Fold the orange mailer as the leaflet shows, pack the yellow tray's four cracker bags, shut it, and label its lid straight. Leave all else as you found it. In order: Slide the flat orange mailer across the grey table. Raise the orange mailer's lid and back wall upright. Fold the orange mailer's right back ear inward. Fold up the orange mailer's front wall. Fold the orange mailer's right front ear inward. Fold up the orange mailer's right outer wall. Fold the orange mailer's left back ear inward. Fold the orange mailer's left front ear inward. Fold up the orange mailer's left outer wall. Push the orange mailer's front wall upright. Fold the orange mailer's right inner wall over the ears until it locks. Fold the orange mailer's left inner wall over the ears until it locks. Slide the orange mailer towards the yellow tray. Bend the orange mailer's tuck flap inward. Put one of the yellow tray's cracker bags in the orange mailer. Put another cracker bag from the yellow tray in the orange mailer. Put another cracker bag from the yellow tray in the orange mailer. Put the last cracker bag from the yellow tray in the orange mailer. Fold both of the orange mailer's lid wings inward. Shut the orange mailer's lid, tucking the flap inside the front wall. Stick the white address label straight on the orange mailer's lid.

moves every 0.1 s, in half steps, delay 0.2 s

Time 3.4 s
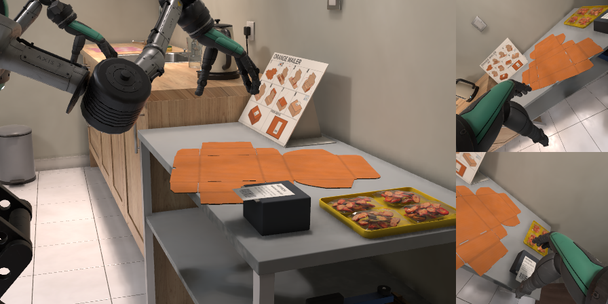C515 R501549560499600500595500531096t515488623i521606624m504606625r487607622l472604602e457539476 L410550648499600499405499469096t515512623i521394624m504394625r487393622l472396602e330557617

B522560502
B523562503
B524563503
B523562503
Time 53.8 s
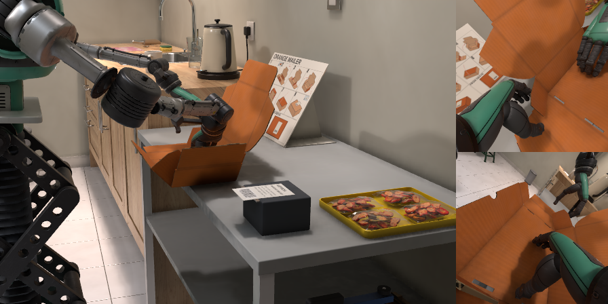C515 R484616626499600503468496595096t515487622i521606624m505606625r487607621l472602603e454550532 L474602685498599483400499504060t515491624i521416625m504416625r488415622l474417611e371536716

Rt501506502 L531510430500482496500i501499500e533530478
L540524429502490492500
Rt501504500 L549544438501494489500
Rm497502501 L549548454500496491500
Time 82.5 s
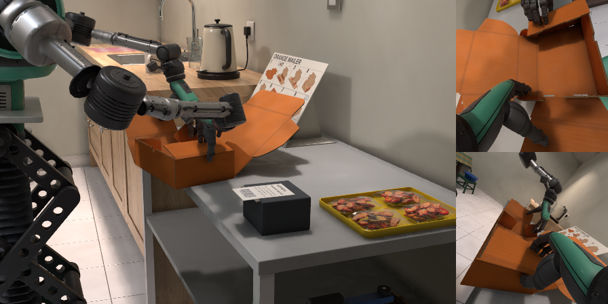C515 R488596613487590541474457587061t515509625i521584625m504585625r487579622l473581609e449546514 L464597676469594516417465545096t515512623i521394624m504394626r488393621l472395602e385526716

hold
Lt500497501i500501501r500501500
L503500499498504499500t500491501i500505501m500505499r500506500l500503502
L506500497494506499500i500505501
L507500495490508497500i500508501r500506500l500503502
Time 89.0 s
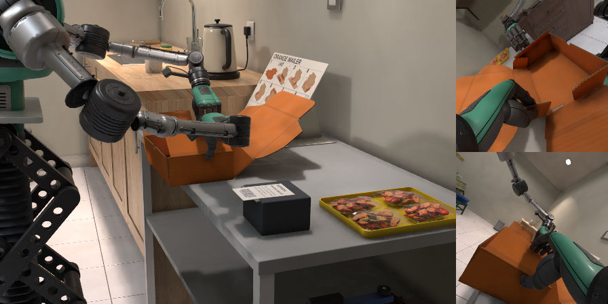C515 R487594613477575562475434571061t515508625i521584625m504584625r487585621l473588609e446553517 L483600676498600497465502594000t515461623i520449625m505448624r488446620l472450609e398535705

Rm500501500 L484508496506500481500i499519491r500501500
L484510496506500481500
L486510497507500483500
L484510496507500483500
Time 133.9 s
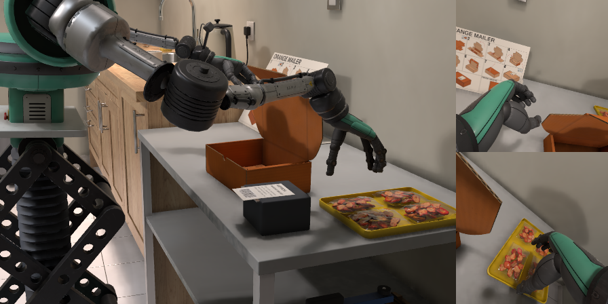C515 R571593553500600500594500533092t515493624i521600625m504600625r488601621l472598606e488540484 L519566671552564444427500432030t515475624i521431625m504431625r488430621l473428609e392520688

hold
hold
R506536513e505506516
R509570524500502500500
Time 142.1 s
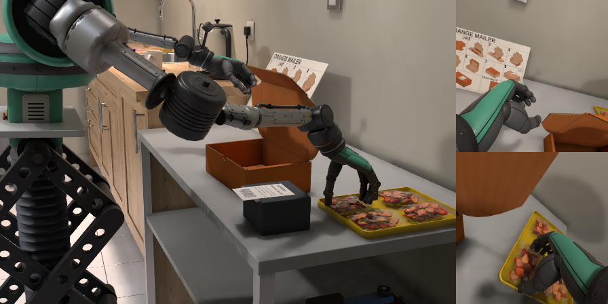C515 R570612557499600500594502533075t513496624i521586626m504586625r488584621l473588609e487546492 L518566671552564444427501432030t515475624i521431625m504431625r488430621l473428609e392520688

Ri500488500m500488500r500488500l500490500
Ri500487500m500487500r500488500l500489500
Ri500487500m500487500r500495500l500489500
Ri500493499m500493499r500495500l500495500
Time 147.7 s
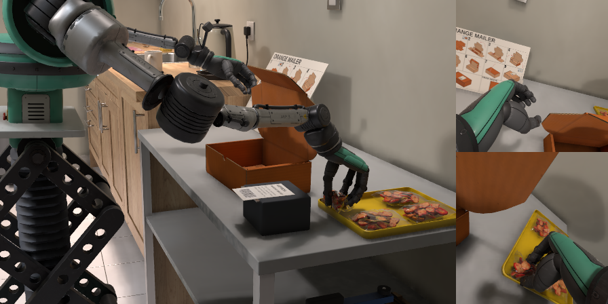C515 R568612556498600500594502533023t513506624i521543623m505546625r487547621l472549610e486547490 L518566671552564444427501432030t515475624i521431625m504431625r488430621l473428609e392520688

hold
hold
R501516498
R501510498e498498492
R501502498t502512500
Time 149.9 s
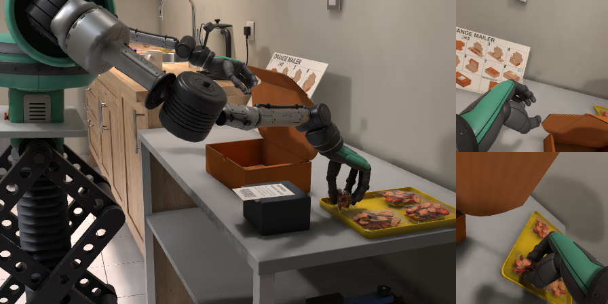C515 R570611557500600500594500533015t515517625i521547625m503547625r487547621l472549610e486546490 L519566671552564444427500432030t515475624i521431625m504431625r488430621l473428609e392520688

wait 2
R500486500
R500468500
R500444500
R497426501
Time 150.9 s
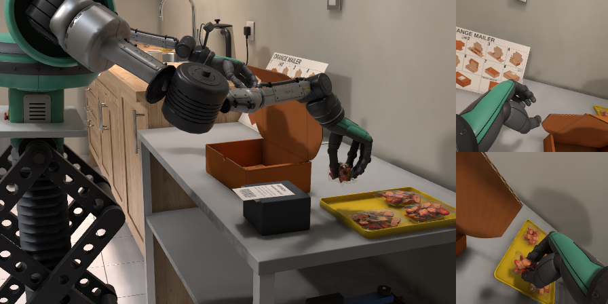C515 R570593557500600500595500533015t515518625i521547625m503547625r487547621l472549610e488542486 L519566671552564444427500432030t515475624i521431625m504431625r488430621l473428609e392520688

hold
hold
hold
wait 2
R460488489
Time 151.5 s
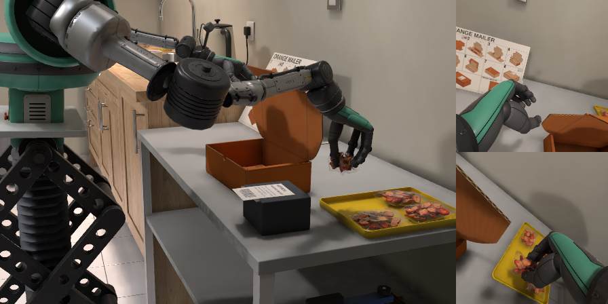C515 R570589557500600500594500533015t515518625i521547625m503547625r487547621l472549610e488540485 L519566671552564444427500432030t515475624i521431625m504431625r488430621l473428609e392520688

R420476480500498500500e474486432
R403474477500496500500
R401480488500494500500
R410494520499494502500
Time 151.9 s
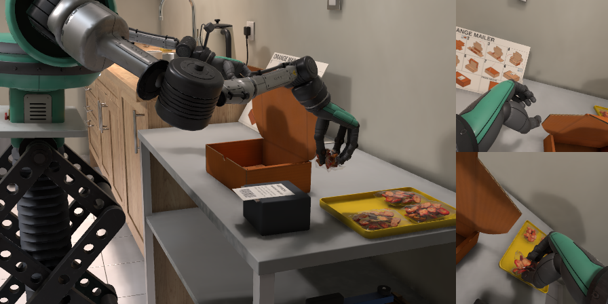C515 R559586554501600500594499534015t515518625i521547625m503547625r487547621l472549610e486539478 L519566671552564444427500432030t515475624i521431625m504431625r488430621l473428609e392520688

R424506553499494502500
R438512577501494503500
R448510588
R453508591e522528567
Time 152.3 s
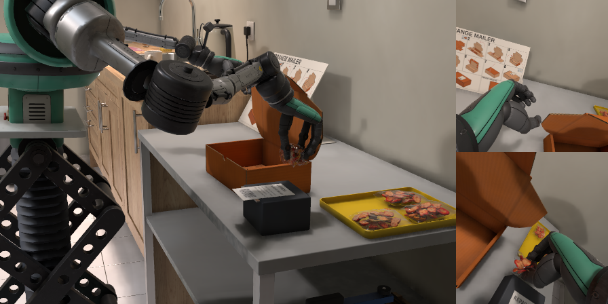C515 R541585561501600500593499538015t515518625i521547625m503547625r487547621l472549610e481539472 L518566671552564444427500432030t515475624i521431625m504431625r488430621l473428609e392520688

R458506591e521524572
R459506592e517524576
R460506595e514522581
R460506595
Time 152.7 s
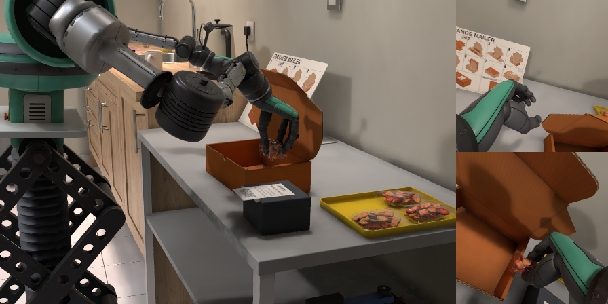C515 R531587580500600500592500539015t515518625i521547625m503547625r487547621l472549610e485545486 L519566671552564444427500432030t515475624i521431625m504431625r488430621l473428609e392520688

R461506593
R463504594
R465504595
R466504596
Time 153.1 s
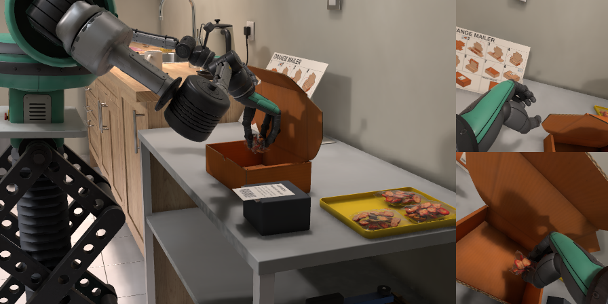C515 R523589601500600500592500539015t515518625i521547625m503547625r487547621l472549610e488550504 L519566671552564444427500432030t515475624i521431625m504431625r488430621l473428609e392520688

R470502589e492494583
R481500554
R493498517
hold
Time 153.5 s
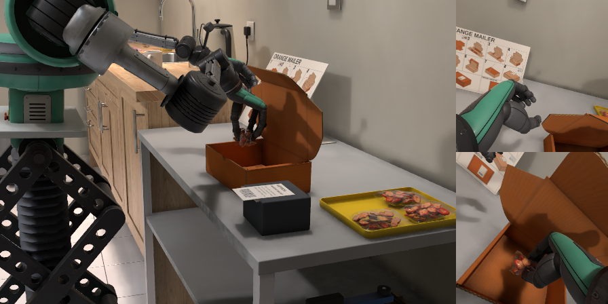C515 R516589621500600500592500539015t515518625i521547625m503547625r487547621l472549610e486550524 L519566672552564444427500432030t515475624i521431625m504431625r488430621l473428609e392520688

hold
hold
hold
hold
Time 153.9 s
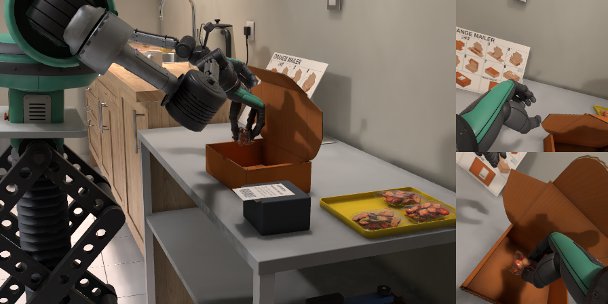C515 R516589621500600500592500539015t515518625i521547625m503547625r487547621l472549610e486550526 L519566671552564444427500432030t515475624i521431625m504431625r488430621l473428609e392520688

hold
hold
hold
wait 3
R503532502
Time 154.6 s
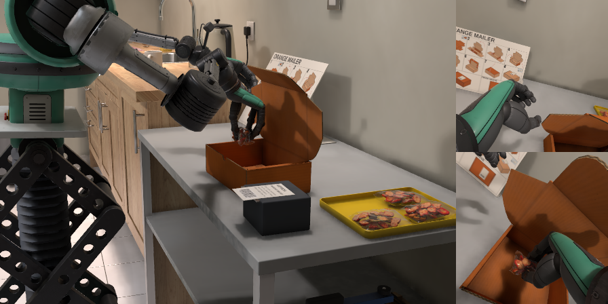C515 R516589621500600500592500539015t515518625i521547625m503547625r487547621l472549610e486550526 L519566671552564444427500432030t515475624i521431625m504431625r488430621l473428609e392520688

R507564504
R507576504
R507572504
R503564502
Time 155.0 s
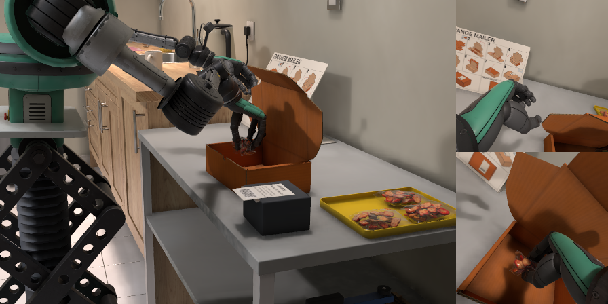C515 R517598622500600500592500539015t515518625i521547625m503547625r487547621l472549610e485552526 L519566671552564444427500432030t515475624i521431625m504431625r488430621l473428609e392520688

R503550499i501500500r500501501
R498528499t500497500i501512503m500512503r499511503l497510502e497502501
Rt500486500i501535504m500528503r498530504l496531502
Rt500480500i501543502m500545500r500544500l500541498
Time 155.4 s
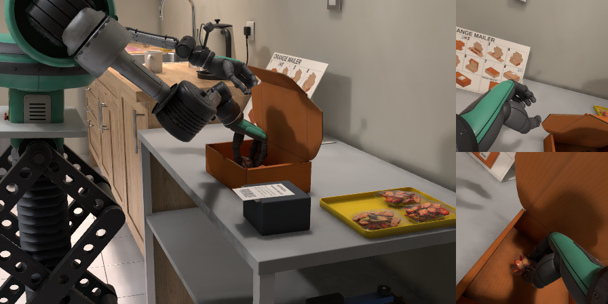C515 R517611622499600500592500539017t515517625i522548625m503550626r487549622l471551610e481555527 L519566671552564444427500432030t515475624i521431625m504431625r488430621l473428609e392520688

R500500500t500483499i499536499m501533498r500538498l503535494
Ri499521497r502522497
Ri499514496m501509498r501509498l502509496
Ri500508497m500506499
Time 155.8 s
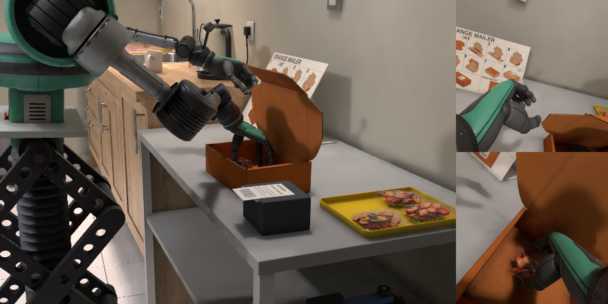C515 R517611622500600500592500539075t515499625i521586629m504590626r486593623l471592608e481555527 L519566671552564444427500432030t515475624i521431625m504431625r488430621l473428609e392520688

Rt500499500i500506497
Rl500501500
hold
hold
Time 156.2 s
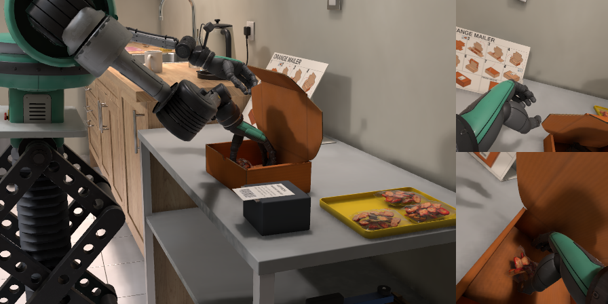C515 R517611622500600500592500539086t515496624i521596625m504597625r487598622l472598605e481555527 L519566671552564444427500432030t515475624i521431625m504431625r488430621l473428609e392520688

hold
hold
hold
hold
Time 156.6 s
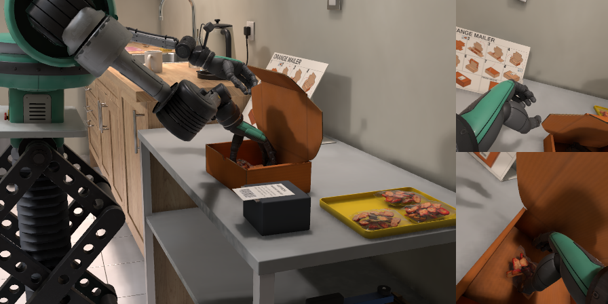C515 R517611622500600500592500539086t515496624i521597625m504597625r487598622l472598606e481555527 L519566671552564444427500432030t515475624i521431625m504431625r488430621l473428609e392520688

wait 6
R500492500
R500456500
R502416497
R504404481
R509410464
R518438439e525482443
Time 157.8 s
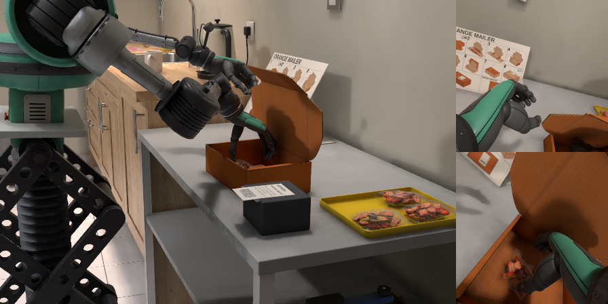C515 R517602622500600501592500539086t515496624i521597625m504597625r487598622l472598606e483553526 L519566671552564444427500432030t515475624i521431625m504431625r488430621l473428609e392520688

R527466416e519486421
R532486403e509492411
R535494402e501492409
R535496402e498488411
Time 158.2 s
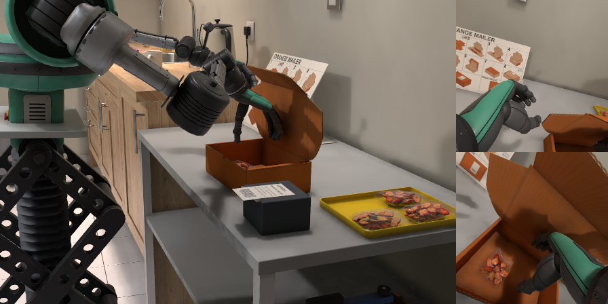C515 R521588610500600501592500538086t515496624i521597625m504597625r487598622l472598606e488550514 L519566671552564444427500432030t515475624i521431625m504431625r488430621l473428609e392520688

R535496402
R536496403
R538496404
R538496404
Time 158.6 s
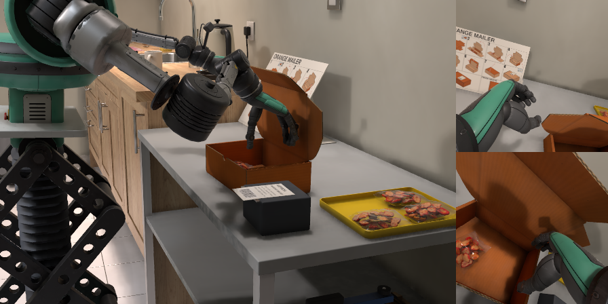C515 R528587588500600501592500539086t515496624i521597625m504597625r487598622l472598606e487547494 L519566671552564444427500432030t515475624i521431625m504431625r488430621l473428609e392520688

R542494406
R549490413498502499500e486464439
R558486418498504499500
R567490423500506500500
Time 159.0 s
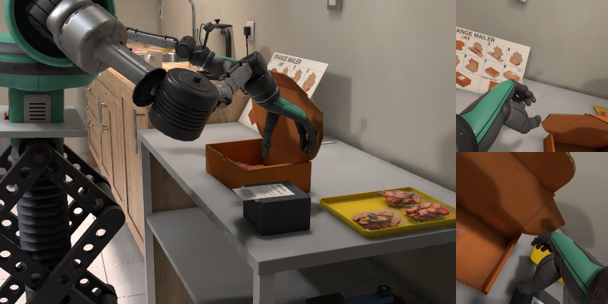C515 R537586567500600501592500539086t515496624i521597625m504597625r487598622l472598606e483542477 L519566671552564444427500432030t515475624i521431625m504431625r488430621l473428609e392520688

R572498426
R574504430500504500500
R575510432
R578516436500504500500
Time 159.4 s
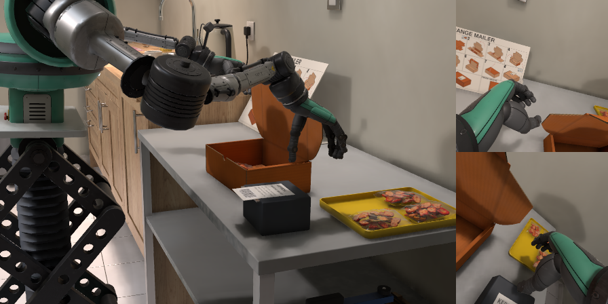C515 R551585550500600500593500536086t515496624i521597625m504597625r487598622l472598606e481536469 L519566671552564444427500432030t515475624i521431625m504431625r488430621l473428609e392520688

R580522440
R581528447
R575530453499502497500
R546520471
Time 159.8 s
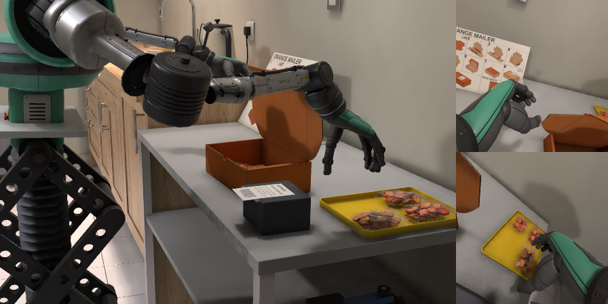C515 R568588536499600500594501534086t515496624i521597625m504597625r487598622l472598606e482535470 L519566671552564444427500432030t515475624i521431625m504431625r488430621l473428609e392520688

hold
R500500500
hold
R501504503
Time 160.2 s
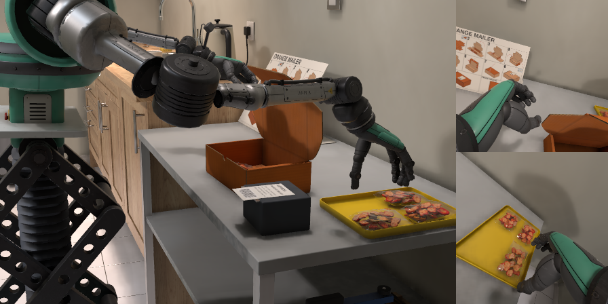C515 R579592529500600500594500533086t515496624i521597625m504597625r487598622l472598606e484537475 L519566671552564444427500432030t515475624i521431625m504431625r488430621l473428609e392520688

R513520514
R523540524
R520552525
R513558517e510514535
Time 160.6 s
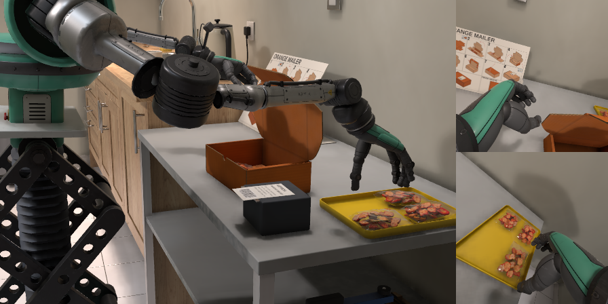C515 R579594530500600500594500533086t515496624i521597625m504597625r487598622l472598606e485537477 L518566671552564444427500432030t515475624i521431625m504431625r488430621l473428609e392520688

R505562507
R502558501t500504500i500496500m500497500r500498500l500501500
R498548499t500510500i500491500m500491500r500492500l500496502
R499532502t500513500i500487500m500488500r500489500l500492503
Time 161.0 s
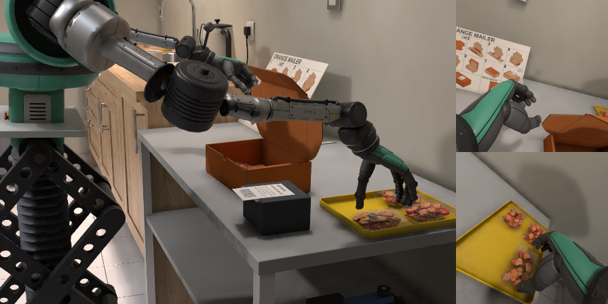C515 R583607534500600500594500533086t515496624i521597625m504597625r487598622l472598606e487541485 L519566671552564444427500432030t515475624i521431625m504431625r488430621l473428609e392520688

R500516500t500513500i500487500m500488500r500489500l500489503
Rt500513500i500487500m500488500r500489500l500490502
Rt500513500i500487500m500488500r500488500l500489501
Rt500512500i500488500m500488500r500488500l500487500
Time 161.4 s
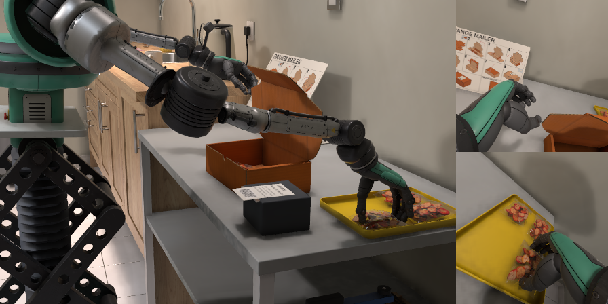C515 R583614534501600500594499533065t515506624i521586625m504586625r487587622l472590609e487544488 L518566671552564444427500432030t515475624i521431625m504431625r488430621l473428609e392520688

Rt501511500i500488500m500488500r500488500l500488500
Rt501501500i500489500m500488500r500488500l500489500
Rt501503500i500498500m500499500r500495500l500495500
Rt501509499i500497499m500499499r500496499l500495500
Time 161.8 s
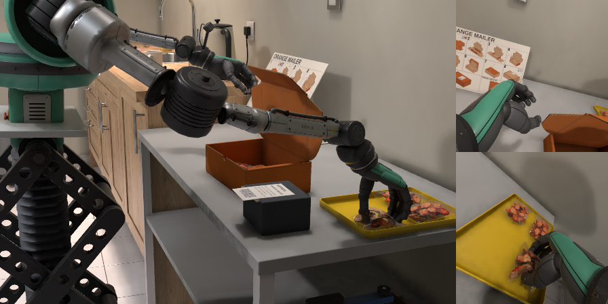C515 R583614534501600500594499533043t515516624i521573625m504573625r487573622l472575609e487544488 L518566671552564444427500432030t515475624i521431625m504431625r488430621l473428609e392520688

Rt500511499i500497499r500498499
hold
Rt500507499i500496499m500498500r500497500l500498500
Rt500506499i500496499m500497500r500497500l500498500
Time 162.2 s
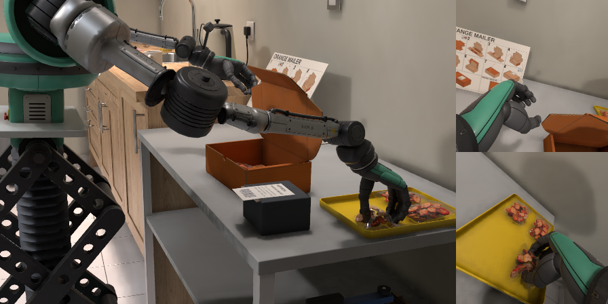C515 R583614534501600500594499533035t515520624i521569625m504569625r487567622l472568609e487544488 L519566671552564444427500432030t515475624i521431625m504431625r488430621l473428609e392520688

Rr500497500
Ri500496500l500498500
Rt500505500m500499500r500498500
Rm500498500r500498500
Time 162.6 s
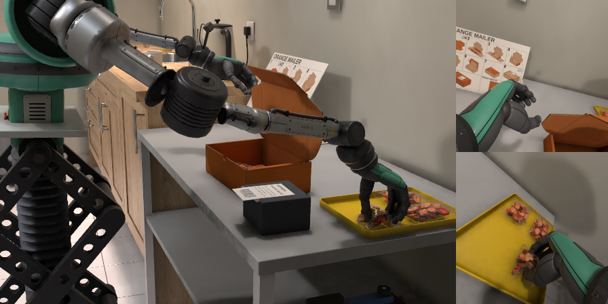C515 R583614534501600500594499533028t515524624i521567625m504567625r487564622l472565609e487544488 L519566671552564444427500432030t515475624i521431625m504431625r488430621l473428609e392520688

Rt500505499i500496499r500497500l500498500
Rt500506499i500496499m500497500r500497500l500498500
Ri500496499r500497500l500498500
R500498500
R500482500i500497500m500498500l500498500
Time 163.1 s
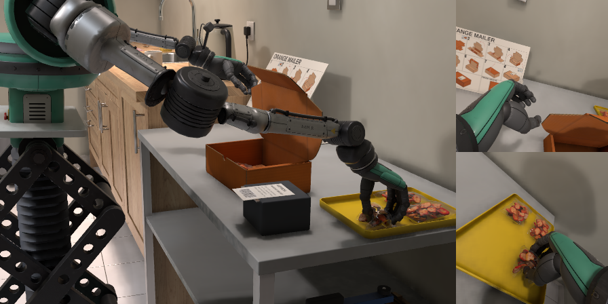C515 R583614534500600500594500533022t515527624i521564625m504564625r487561622l472562609e487544488 L519566671552564444427500432030t515475624i521431625m504431625r488430621l473428609e392520688

R500462500t500504499i500497500r500498500
R500436500i500497500
R500416500t500504500i500497500m500498500r500498500l501498500
R500406500t500504500
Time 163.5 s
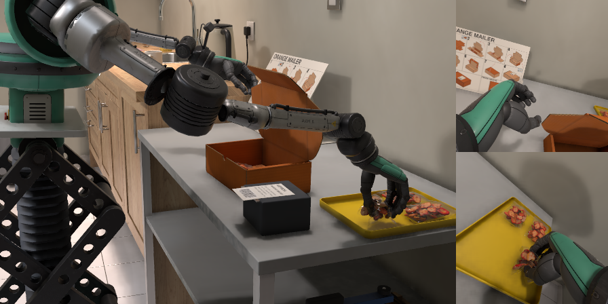C515 R583609534500600500594500533018t515529623i521562625m504563625r487559622l472560609e487543486 L519566671552564444427500432030t515475624i521431625m504431625r488430621l473428609e392520688

R500410500i500497500m500498500r500498500
R498446499m500497500r500497500l500498500
R500482500t500501500l500498500
Rr500497499l500498500
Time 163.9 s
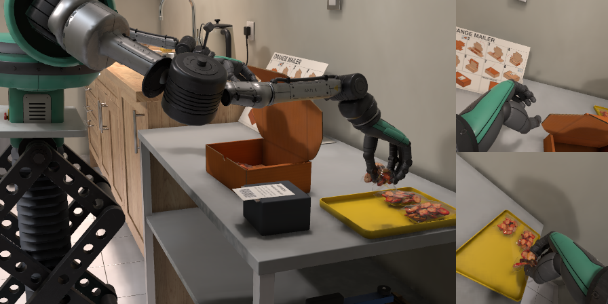C515 R583590534501600500594499533015t515531624i521560625m504561625r487557622l473559609e488537481 L519566671552564444427500432030t515475624i521431625m504431625r488430621l473428609e392520688

Rl500498500
Rt500501500
R496498500t500500501
R467492509r500499500e491494476
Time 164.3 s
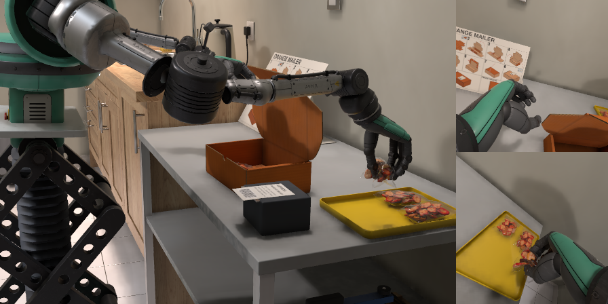C515 R583589534501600500594500533014t515531624i521559625m504559625r487555621l473556609e488536480 L519566671552564444427500432030t515475624i521431625m504431625r488430621l473428609e392520688

R433484522t500501500m500499500r501498500l500499500e479492456
R413480531500498500500i500498500m500498500l500498500e474494453
R409482538t500502499r500498500e478496462
R412486546501498503500
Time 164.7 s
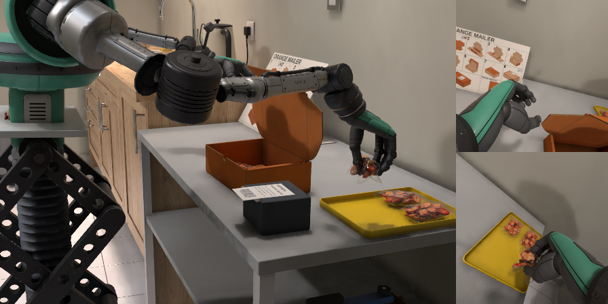C515 R573587537501600500594499533015t515530625i521559625m504559625r487554622l473555609e485535475 L519566671552564444427500432030t515475624i521431625m504431625r488430621l473428609e392520688

R415492553501496503500i500498500
R421494559
R423498562499496502500
R429502568499494502500t500502500
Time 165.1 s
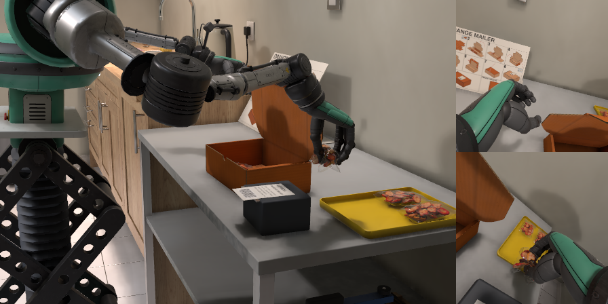C515 R555584548501600500594499535013t515530624i521558626m504558626r487553622l473554609e481535469 L519566671552564444427500432030t515475624i521431625m504431625r488430621l473428609e392520688

R433508573
R443512580500496500500m500499500r500499500
R453512583500496500500l500499500e518524554
R458510586t500503500i500498500r500498500
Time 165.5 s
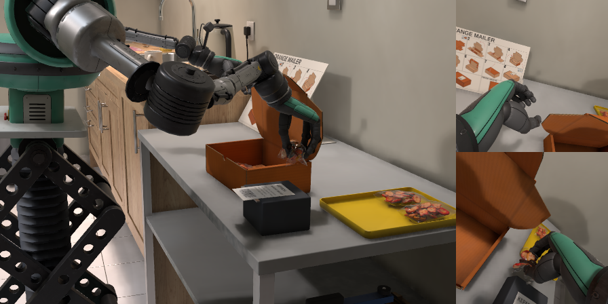C515 R540585563500600500593500537013t515530625i521558626m504558626r487552622l473554609e482540473 L519566671552564444427500432030t515475624i521431625m504431625r488430621l473428609e392520688

R463508589i500498499m500499499
R464508592m500498499
R464506592t500503499i500497499l500499500
R467508591e509514581
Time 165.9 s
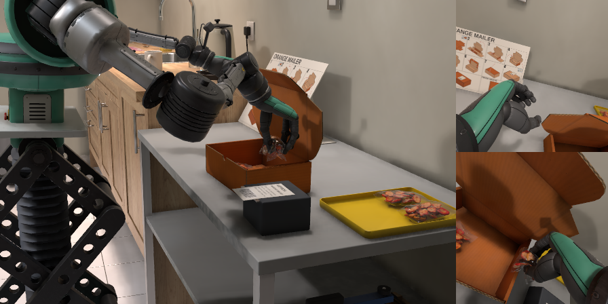C515 R531588582500600500592500539012t515530625i521557626m504557625r487551622l473553609e486545487 L519566671552564444427500432030t515475624i521431625m504431625r488430621l473428609e392520688

R470506589m500499500e507510580
R480504560e503506555
R489502524
hold
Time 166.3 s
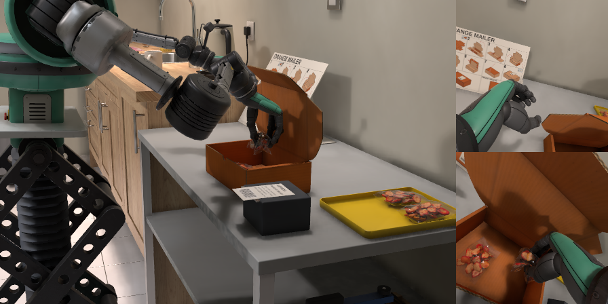C515 R524589602500600500592500539011t515531625i521556626m504556625r487551622l472552609e488549505 L519566671552564444427500432030t515475624i521431625m504431625r488430621l473428609e392520688

hold
hold
hold
hold
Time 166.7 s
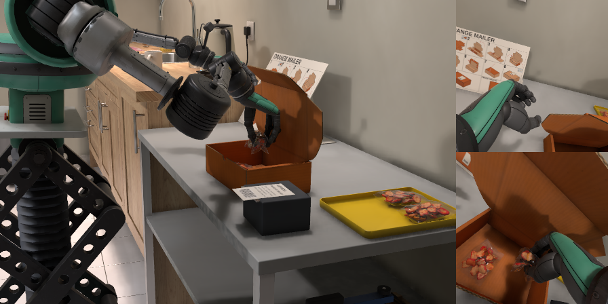C515 R523589603500600500592500539010t515531624i521556626m504556625r487551622l472552609e488549508 L519566671552564444427500432030t515475624i521431625m504431625r488430621l473428609e392520688

hold
hold
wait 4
R504532500
R508564502
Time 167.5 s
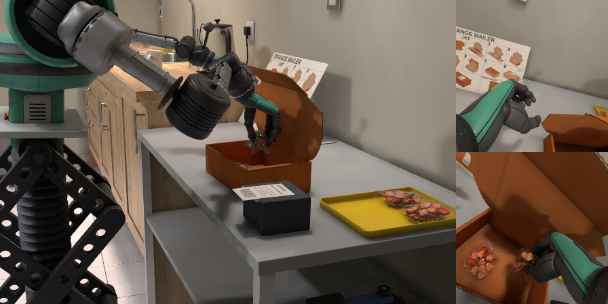C515 R523589603500600500592500539010t515531624i521556626m504556625r487551622l472552609e488549508 L519566671552564444427500432030t515475624i521431625m504431625r488430621l473428609e392520688

R507576504
R508572502
R504564500
R502550501i500499500
